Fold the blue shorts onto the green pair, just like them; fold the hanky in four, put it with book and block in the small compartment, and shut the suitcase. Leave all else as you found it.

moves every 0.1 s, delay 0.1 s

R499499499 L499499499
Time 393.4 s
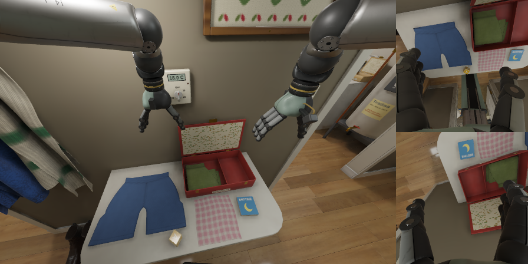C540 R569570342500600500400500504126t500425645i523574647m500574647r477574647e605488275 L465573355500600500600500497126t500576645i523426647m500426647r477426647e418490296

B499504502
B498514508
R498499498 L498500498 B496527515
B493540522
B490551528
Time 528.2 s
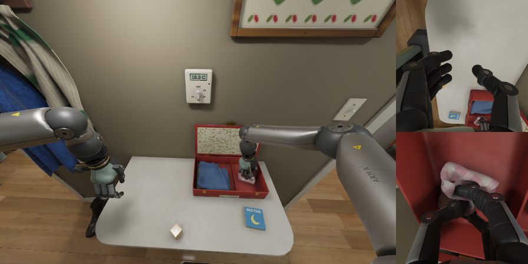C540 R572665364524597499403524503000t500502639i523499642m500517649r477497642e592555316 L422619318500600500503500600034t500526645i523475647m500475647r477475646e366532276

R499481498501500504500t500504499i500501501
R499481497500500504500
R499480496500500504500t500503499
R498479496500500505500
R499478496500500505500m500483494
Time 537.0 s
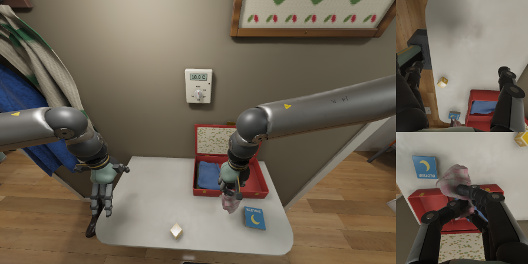C539 R531617318501600500400501503000t500501640i523501644m500517650r477500644e597515306 L422619318500600500503500600126t500574646i523400631m500426647r477400631e366532276

R500498499500502500500 L509501498500500494500t500498500m500503500
R500498499500502500500 L510501498500500493500t500494502i500501501m500510503r500501501
R500498499500503500500 L510502498500500493500t500501500i500499500m500501500r500500499
R500498499500503500500 L511502498500500493500t500498499m500501499
R500498499500503500500 L512502498500500492500t500498498m500501498r500499499
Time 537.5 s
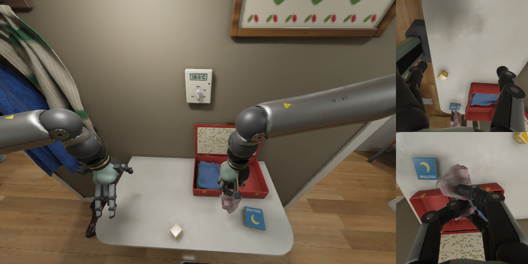C539 R530617318501600500400501507000t500501640i523501644m500517650r477500644e597515306 L427620318511599500503500600120t500571646i523397629m500433648r477398630e364535273

R500498499501504501500 L512502498500500492500t500497499
R500497499501504501500 L513502498500500491500t500496500m500504500
R500497499500504500500 L514502497500500491500t500496500m500503500
R500497500500504500500 L515503497500500490500t500496500m500505500
R500498500500504500500 L516504498499500490500t500497500
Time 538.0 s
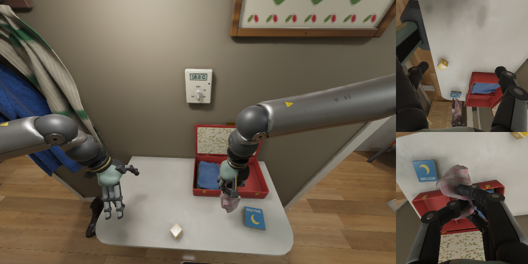C539 R530615318501600500401501514000t500501640i523501644m500517650r477500644e597515306 L433622318526597500503500600113t500567645i523399630m500436647r477399631e362539269

R500497499500504500500 L516503498499500490500t500497500m500505500
R500497499500504500500 L517503498500500490500t500497500
R500497499500504500500 L518504497500500489500t500497500m500505500
R500497499500505500500 L518504497500500489500t500496500
R500497499500505500500 L519504497500500488500m500505500
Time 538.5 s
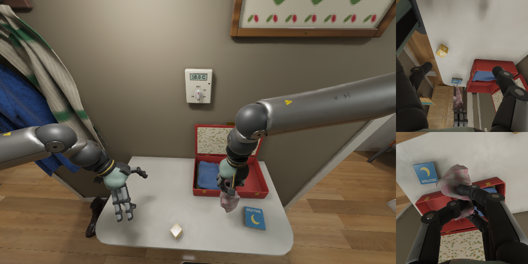C539 R529614318501600500402501522000t500501640i523501644m500517650r477500644e596515305 L442624317544590499503500600102t500562645i523399630m500442647r477399631e360544266

R500497499500505500500 L519504497500500488500t500496499m500504500
R500497500500505500500 L520505497499500489500t500496499m500505500
R500497500500505500500 L521505497499500489500t500496500m500504500
R500497499500505500500 L521505498500500488500t500497500m500504500
R499497499500505500500 L521505498500500488500t500496500m500504500
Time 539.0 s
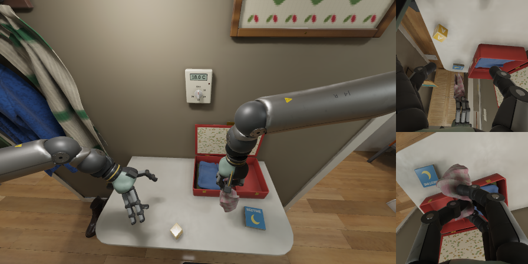C539 R529613319501600500405501531000t500501640i523501644m500517650r477500644e596514306 L453626316562579498503501600090t500557645i523399630m500449647r477399631e360548265

R499497499500505500500 L522505497500500488500t500496500m500504500
R499496500500505500500 L522505496500500488500t500495500m500504500
R500496500500505500500 L522506497500499488500t500496500m500504500
R500497499500504500500e499497499 L522506497500499488500t500496500m500504500
R500497499500505501500e499496498 L523506496500499489500t500496500m500504500
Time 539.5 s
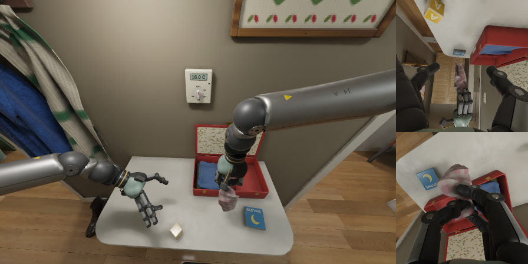C539 R528611319501600499408501540000t500501640i523501644m500517650r477500644e595514306 L465629316577563498503500600079t500552645i523399630m500455646r477399631e360551267

R500497499501505501500 L524505496500499489500t500496500
R500497499501505500500 L524506497500499489500t500496500m500503500e506515512
R500497499500505500500 L523506497500499489500t500496500m500503500e506517512
R499497500500504500500 L522506497500498489500t500496500m500503500e507515513
R499497500500504500500 L522506497501498489500m500503500e508513515
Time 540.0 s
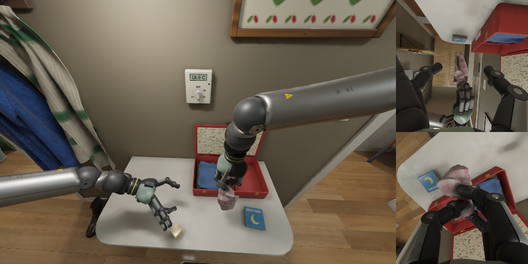C539 R527610319501600500412501548000t500501640i523501644m500517650r477500644e595512305 L477633315589546499501500600070t500547645i523399630m500459646r477399631e363558273

R499497499500504500500 L523506496501498490500t500496500m500503500
R500497499500504500500 L522505496500498491500t500495500m500503500
R501497499500504500500 L522505497500498491500t500495500m500503500
R500497499500504500500 L521505497500498491500t500495500m500503500
R500498499500504500500 L521505497500498491500t500495500
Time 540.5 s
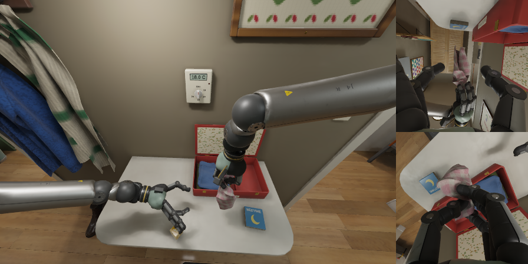C539 R526609319501600500416501554000t500501640i523501644m500517650r477500644e594512305 L489636314596529502498500600060t500541645i523399630m500463647r477399631e368566281

R500498499500504500500 L520505496500499491500i500499499m500507499r500499499
R500498499500504500500 L519505496501499492500t500499500m500501500
R500498499500503500500 L518504497501498493500t500497500m500501500r500498498
R500498499500503500500 L517504498500498493500m500503500r500498498
R500497499500503500500e499495498 L516504498500498494500t500499500i500498498m500500501
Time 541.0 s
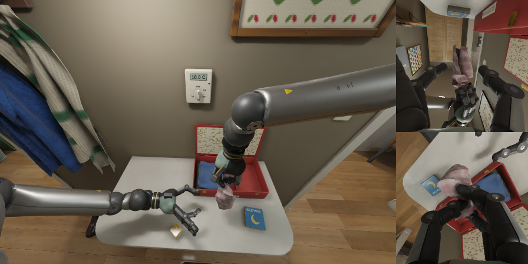C540 R526608319501600499420501560000t500501640i523501644m500517650r477500644e594512305 L499638313599514505495500600052t500537645i523399631m500467646r477400631e374577287

R500497499500503500500e498493497 L515504497500499494500t500498500m500500501
R500498499500502500500 L514503497500499494500t500498500i500497497m500499500r500497497e513514508
L509502498e509508506
R501499499500501500500 L504500499
Lr500496496
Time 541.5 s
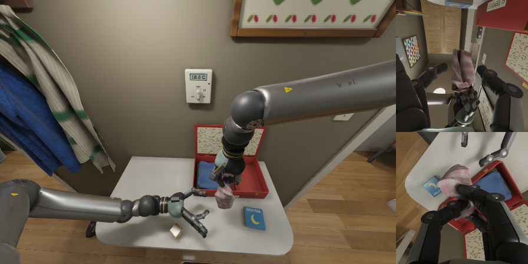C539 R526607320501600499423501563000t500501640i523501644m500517650r477500644e593510304 L507640312600504507493500600049t500534645i523400631m500468647r477400632e380585290

hold
hold
R500500499 L501500499
hold
R500500499
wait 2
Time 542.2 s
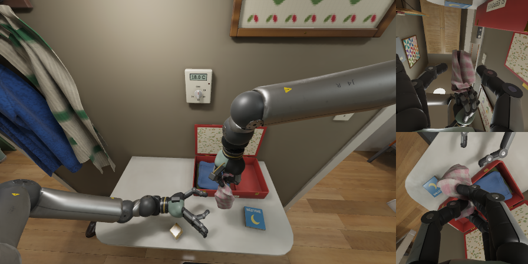C540 R526607320501600499423501564000t500501640i523501644m500517650r477500644e593510304 L507640312600504507493501600049t500534645i523400631m500468647r477400631e380585290

hold
hold
L503499499i500498498m500501500r500498498
L507499498t500499500
L509499498t500496499m500505499
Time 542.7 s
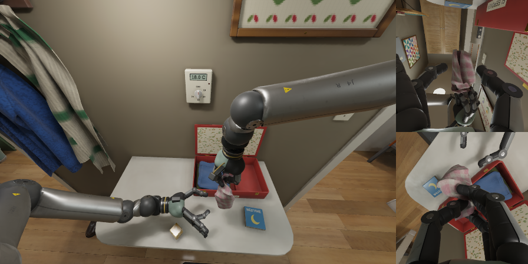C539 R526607320501600499423501564000t500501640i523501644m500517650r477500644e593510304 L508640312600504507493501600048t500534645i523400631m500468647r477400632e380585290

L510500498t500498500m500501500r500497497
L512500498t500497500m500504500r500497497
L513499498t500499500m500500501
L513499498i500496496r500496496
L513500498i500497497m500501500r500496496
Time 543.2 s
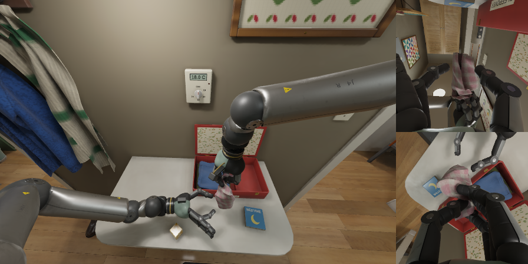C540 R525607320501600499423501564000t500501640i523501644m500517650r477500644e593510304 L513640312600504507493500600043t500531645i523400632m500471647r477401633e384587292

L513500498i500496496m500501500
L513499497t500499500i500497497
L512499497i500496496
L510499498i500497497r500496496
L509499499t500499500i500496496
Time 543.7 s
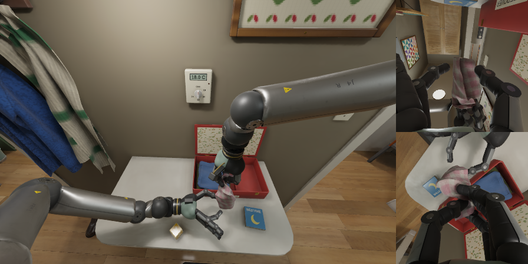C540 R525607320501600499423501564000t500501640i523501644m500517650r477500644e593510304 L520640311600504507493501600041t500531645i523400632m500472647r477402633e388590295

L508499499
hold
Lr500496496
Lt500499500i500497497m500502500
Lt500495500m500505500
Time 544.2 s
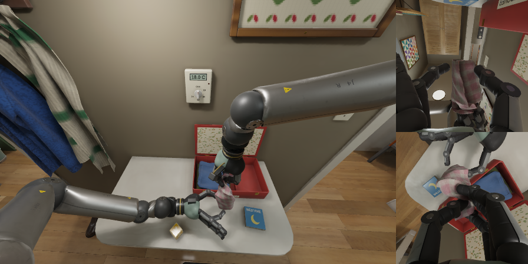C540 R525607320501600499423501564000t500501640i523501644m500517650r477500644e593510304 L522640311600504507493501600041t500530645i523400632m500472647r477402633e390591296

Lm500505500
Lt500499500m500502500
Lt500496499i500497498m500507498r500496497
Lt500499500i500496497m500501500r500495496
Lt500498500i500497497m500503499
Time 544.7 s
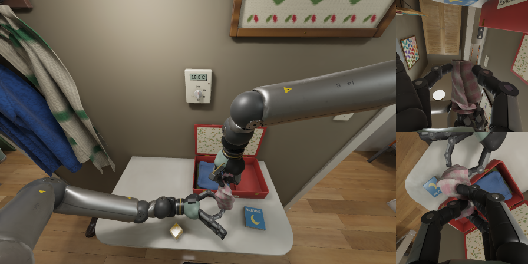C540 R525607320501600499423501564000t500501640i523501644m500517650r477500644e593510304 L522640311600504507493501600029t500526644i523400631m500479646r477401632e390591296

Lt500494499i500501500m500509498r500501500
Lt500489497i500504504m500517494r500504504
Lt500488496i500506505m500517494r500507506
Lt500489497i500506504m500513496r500506505
Lt500492498i500506504m500508498r500506505
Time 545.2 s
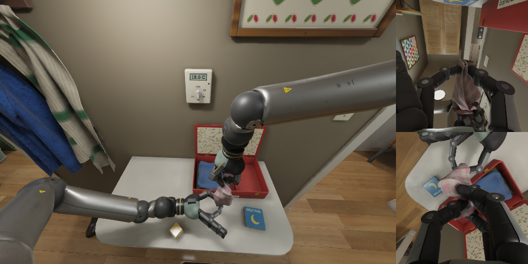C540 R525607320501600499423501564000t500501640i523501644m500517650r477500644e593510304 L522640311600504507493501600003t500515642i523405635m500494641r477404635e390591296

Lt500493499i500505503r500505504
Lt500492498i500507504m500507498
Li500507504m500508498
Lt500492497i500507504m500509497r500501501
Lt500491497i500506503m500510496
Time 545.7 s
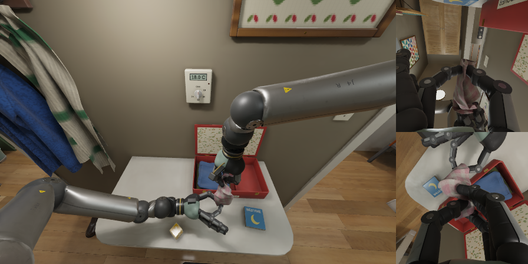C540 R525607320501600499423501564000t500501640i523501644m500517650r477500644e593510304 L522640311600504507493501600001t500514643i523415642m500495642r477411640e390591296

Li500505502
Lt500490497i500504502
Li500503501
Lt500490496m500511495
Lt500490496
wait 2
R501500499500499501500 L497498499500501502500
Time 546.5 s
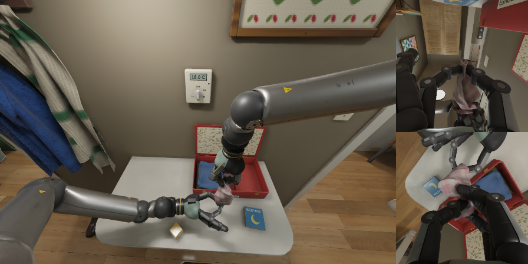C540 R525607320501600499423501564000t500501640i523501644m500517650r477500644e593510304 L522640311600504507493501600001t500513644i523423645m500495643r477411640e390591296

R502500499 L494496499499501504500
R503499498500499500500 L492495500498502506500m500512495
R503499498501498500500 L492495500498503507500
R504499499501497500500 L492493500498503508500e493478506
R505499499500497500500 L491492500498502509500t500489496e492476505
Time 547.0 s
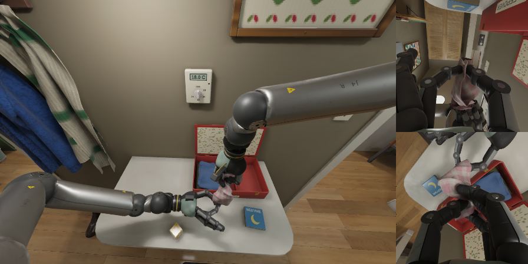C539 R526607319500600500421500562000t500501640i523501644m500517650r477500644e594510304 L519638311599513504496503600001t500513644i523422645m500495643r477411640e386585296

R505499498500497500500 L491491501498502509500
R504499498500497500500 L491490501498503510500
R504499498500496500500 L491489500499503510500m500513494
R505498499500496500500 L491488501499502511500t500489495
R506498499500495500500 L492487500499502511500
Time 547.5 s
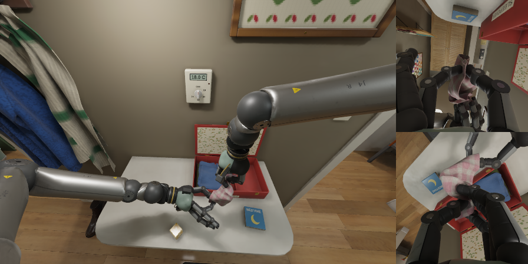C540 R529607319500600499417501556000t500501640i523501644m500517650r477500644e596510303 L513634312595531499500506600001t500513644i523422645m500494644r477411640e382573298

R507498499500495500500 L494486501500501512500
R507498498500494500500 L495485500501501512500
R507498498500493500500 L495483500501501513500
R508497498500492500500 L495482501502501514500
R508496498500492500500 L496481501502501514500e507468510
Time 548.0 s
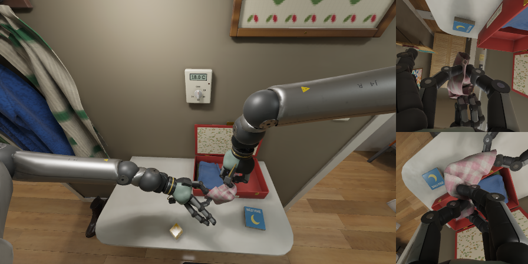C540 R532606319500600499412501547000t500501640i523501644m500517650r477500644e599510301 L510627313586551497500506600001t500513644i523422645m500494644r477411640e380559299

R508495497501492500500 L496480501501501513500e510465510
R508495497501491500500 L497479501501501513500e513466510
R507495498500491500500 L499479501502501513500
R506496498500492500500 L500480500502501513500
R505495499500492500500 L500479501502500513500
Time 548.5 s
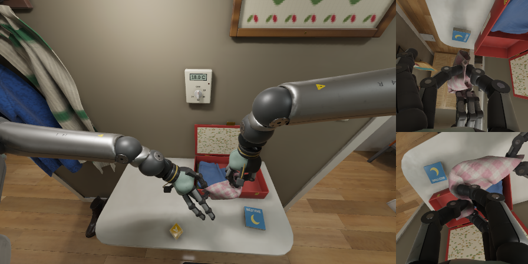C539 R536604319500600500405500532000t500501640i523501644m500517650r477500644e603509298 L507616314571571498501503600001t500513644i523422645m500494644r477411640e385542304

R504495498500492499500 L501480501501500512500
R504496498500493499500 L501480500501501511500
R504496498500493500500 L501481499501501511500
R503496498500493500500 L502480499501501510500
R503496498500494500500 L502482499501501510500e521471501
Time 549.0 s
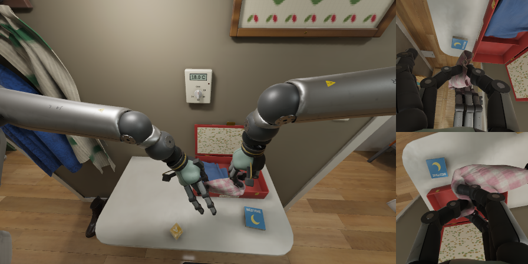C540 R538602318501600500402501518000t500501640i523502644m500517650r477500644e605508296 L507606314554584499501501600001t500513644i523422645m500494644r477411640e396525308

R503496498500494500500e501496496 L502483500501501509500
R502496498500494500500 L502483500501501508500
R502497498500495500500 L502484499501501507500
R501497499500495500500 L501485499501500507500
R501497499500495500500 L501487499500500507500
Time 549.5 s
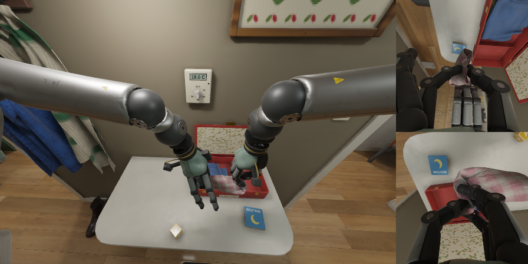C539 R539601318501600500400501508000t500501641i523502644m500517650r477500644e606506294 L508598315540592499503500600001t500513644i523422645m500494644r477411640e406512308

R501498499500496500500r500499500 L501488499500500506500
R501499498 L501492499
hold
R499499499
hold
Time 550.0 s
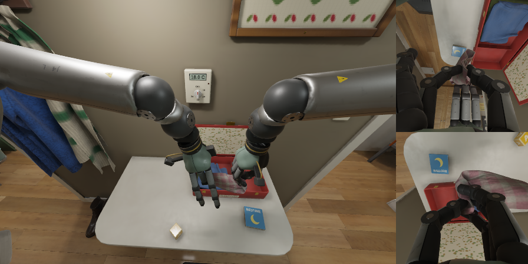C539 R540600318500600500400500503000t500501641i523502644m500517650r477499644e606506293 L508594315534594499503500600001t500513644i523422645m500494644r477411640e411506307

hold
hold
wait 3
R499499499t500498501i500503501m500488495r500505501
Rt500485503i500513502m500498496r500515502
R499499498t500476504i500519502m500505497r500519502
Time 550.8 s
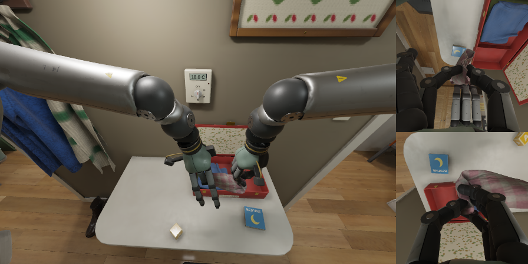C540 R539600318500600500400500503000t500500641i523504645m500516649r477502645e606506294 L508594315534594499503500600001t500513644i523422645m500494644r477411640e411506307

R499499498t500477503i500517502m500508498r500519502
Ri500511501
Rt500493500
Rt500499500i500501500m500501500r500501500
R500499498501498500500t500497500i500503500m500503500r500503500
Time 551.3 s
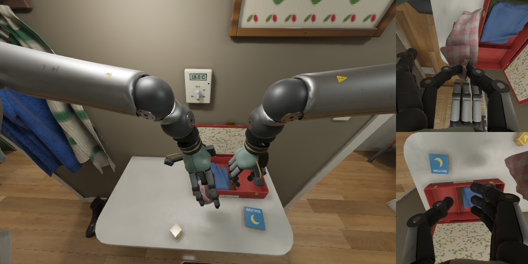C540 R539600318501600500400501503029t500476645i523523647m500523647r477522647e606506294 L508594315534594499503500600001t500513644i523422645m500494644r477411640e411506307

R502499498501496500500t500498500i500502500m500502500r500502500
R504499498500493501500t500495500i500505500m500505500r500505500
R506500498500491502500t500498500i500501500m500501500r500501500
R507500498501489502500t500496500i500504500m500504500r500504500
R508500497501487502500t500498500i500501500m500501500r500502500
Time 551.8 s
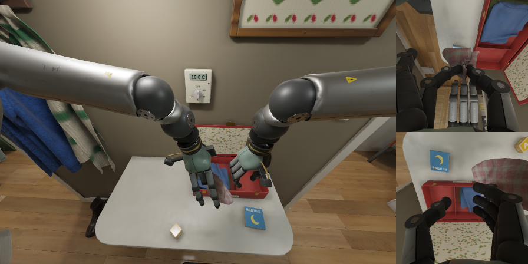C540 R541600318499600500400499492036t500472645i523526647m500526647r477526647e609507292 L508594315534594499503500600001t500513644i523422645m500494644r477411640e411506307

R508499497501486502500t500495500i500504500m500504500r500505500
R508499498501486503500t500499500i500501500m500501500r500501500
R507500498501486503500t500496500i500504500m500504500r500504500e512504491
R507500498501487503500t500499500i500502500m500501500r500501500e510503491
R506499498501488503500t500495500i500505500m500505500r500504500
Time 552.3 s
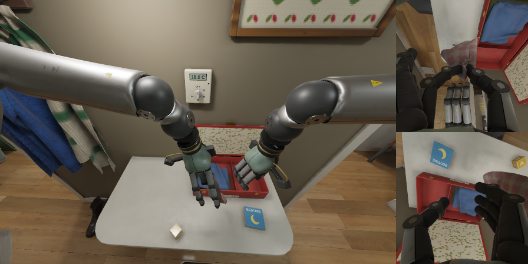C540 R546600317493600501406494466044t500468645i523530647m500530647r477530647e616509287 L508594315534594499503500600001t500513644i523422645m500494644r477411640e411507307

R505500497501489503500t500499500i500501500m500501500r500501500
R504501497501489503500t500496500i500504500m500504500r500504500
R504501498502490503500t500498500i500501500m500501500r500501500
R504502498502490504500t500495500i500504500m500504500r500505500
R504502498502490504500t500498500i500501500m500501500r500501500
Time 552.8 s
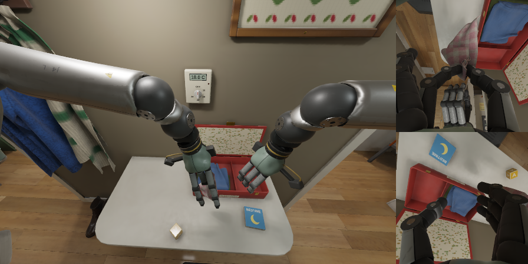C540 R548601316487599501415490448051t500465645i523534647m500533647r477533647e622513282 L508594315534594499503500600001t500513644i523422645m500494644r477411640e411507307

R505503497503490504500t500496500i500504500m500504500r500504500
R505504497504490505500t500499500i500501500m500502500r500501500
R504505497504490505500t500495500i500505500m500505500r500505500
R504505498504490505500t500498500i500501500m500501500r500501500
R504505498504490506500t500495500i500504500m500504500r500504500
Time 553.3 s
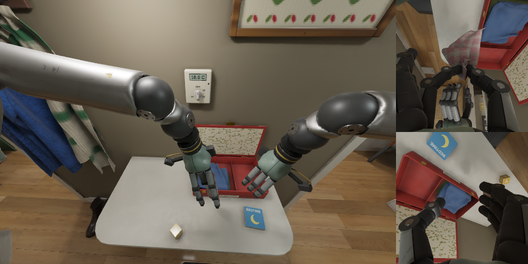C539 R551603316478597504428486432059t500461645i523538647m500538647r477538647e629519276 L508594315534594499503500600001t500513644i523422645m500494644r477411640e411507307

R504506497504490506500t500498500i500501500m500501500r500501500
R504507497504490506500t500496500i500505500m500505500r500505500
R503506497505490507500t500499500i500502500m500502500r500502500
R503507497505490507500t500496500i500505500m500504500r500504500
R504508497505490507500t500498500i500501500m500501500r500501500
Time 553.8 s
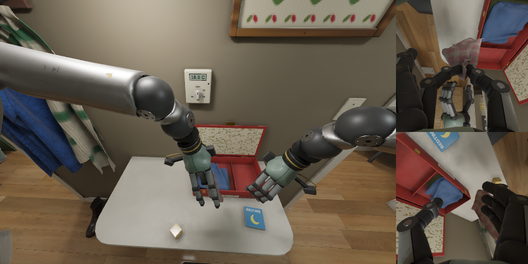C539 R553607315465593506444484418066t500458645i523541647m500541647r477541647e637529268 L508594315534594499503500600001t500513644i523422645m500494644r477411640e411507307

R504508498506490508500t500495500i500504500m500504500r500504500
R503509498506490508500t500498500i500501500m500501500r500501500
R503510497506490508500t500495500i500504500m500505500r500505500
R503509498506490508500t500498500i500502500m500502500r500502500
R503509498506491509500t500495500i500505500m500505500r500505500
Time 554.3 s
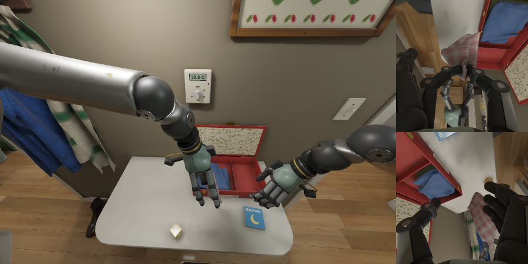C539 R555612314450586507463486408075t500453645i523545647m500545647r477545647e643540257 L508594315534594499503500600001t500513644i523422645m500494644r477411640e411507307

R502510498506491509500t500498500i500502500m500501500r500501500
R502511497506490509500t500496500i500504500m500504500r500504500
R502511497506490509500t500498500i500501500m500502500r500502500
R502512497506490509500t500495500i500504500m500505500r500505500
R502511498506491509500i500504500
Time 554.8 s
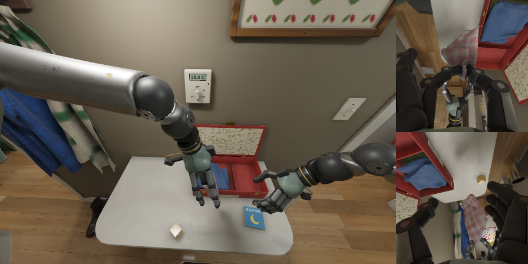C539 R556618313435576505483491402082t500449645i523549647m500549647r477549647e646548249 L508594315534594499503500600001t500513644i523422645m500494644r477411640e411507307

R501507498504494506500
hold
hold
hold
hold
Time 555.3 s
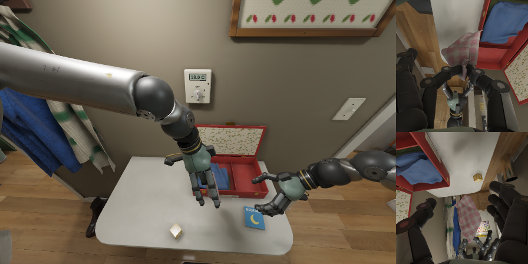C539 R557620313429571503490495401089t500446645i523552647m500552647r477552647e646550247 L508594315534594499503500600001t500513644i523422645m500494644r477411640e411507307

hold
R498498499
hold
R498498499
hold
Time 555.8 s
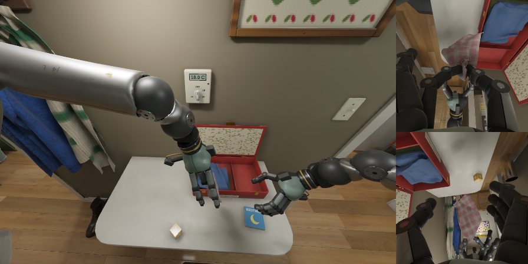C539 R557620313429571503490495401089t500446645i523553647m500552647r477552647e646550247 L508594315534594499503500600001t500513644i523422645m500494644r477411640e411507307

hold
hold
Rt500498500i500504500m500502500r500504500
Rt500492502i500518498m500508501r500518498
Rt500488502i500530494m500515501r500530494
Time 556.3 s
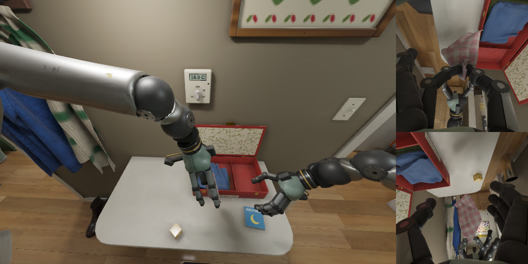C539 R556620313429571503490495401091t500445645i523555647m500554647r477555647e646550247 L508594315534594499503500600001t500513644i523422645m500494644r477411640e411507307

Rt500485501i500542484m500518500r500542484
Rt500486499i500528487m500513499r500528487
Ri500516490r500516490
Rt500494498i500508493r500508494
Rt500497499
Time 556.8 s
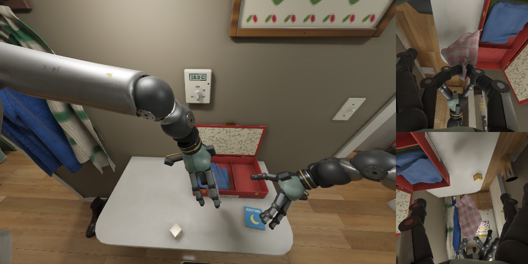C539 R556620313429571503490495401126t500427646i523598633m500574647r477598633e646550247 L508594315534594499503500600001t500513644i523422645m500494644r477411640e411507307

Rr500504497
Rr500501499
Ri500501500
Ri500500501
R499498499i500500501 L498498499
R499493499e500494502 L498493499e500493499
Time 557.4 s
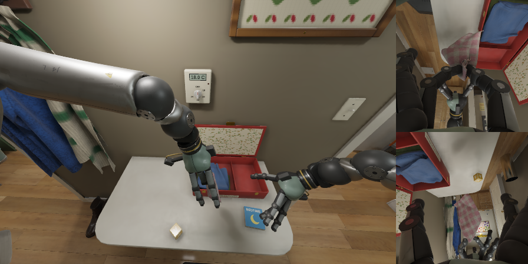C539 R556620313429571503490495401126t500424645i523603628m500574647r477602629e646550247 L508594315534594499503500600001t500513644i523422645m500494644r477411640e411507307

R499485499e500486502 L499485499e501485500
R499478498i500501499e500480502 L499478498e501479500
R499474498e500478501 L499474498e500478499
R499474499e500479502 L499474499e500479499
R499477499e500479502 L499478499e500480500
